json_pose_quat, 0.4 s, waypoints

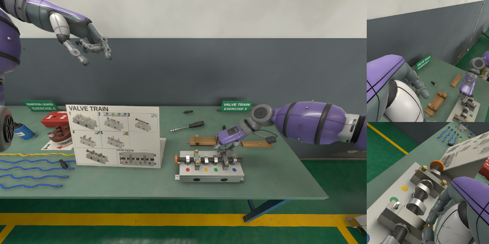R 432 -178 107, -1 3 -100, -4 100 3, 0, tips 18 36 106, 19 56 108, 6 45 63, -10 42 56. L 461 224 488, -41 -49 -77, -77 64 0, 25, tips 15 -19 125, 15 -75 125, 6 -43 74, -10 -40 66. Base. Head 0 42. Camera 116 0 576, 74 0 -67, 0 -100 0
{"right": {"position": [0.432, -0.178, 0.107], "rotation": [0.004, 0.020, -1.000, -0.017], "gripper": 0.000, "thumb": [0.018, 0.036, 0.106], "index": [0.019, 0.056, 0.108], "middle": [0.006, 0.045, 0.063], "ring": [-0.010, 0.042, 0.056]}, "left": {"position": [0.461, 0.224, 0.488], "rotation": [0.305, 0.400, -0.853, 0.143], "gripper": 0.025, "thumb": [0.015, -0.019, 0.125], "index": [0.015, -0.075, 0.125], "middle": [0.006, -0.043, 0.074], "ring": [-0.010, -0.040, 0.066]}, "base": [0.000, 0.000, 0.000], "head": [-0.001, 0.739]}

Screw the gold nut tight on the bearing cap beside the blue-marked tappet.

{"right": {"position": [0.432, -0.180, 0.107], "rotation": [-0.004, -0.264, -0.964, -0.021], "thumb": [0.019, 0.044, 0.102], "index": [0.020, 0.046, 0.103]}, "left": {"rotation": [0.304, 0.400, -0.853, 0.143], "middle": [0.006, -0.043, 0.075]}, "head": [-0.002, 0.738]}
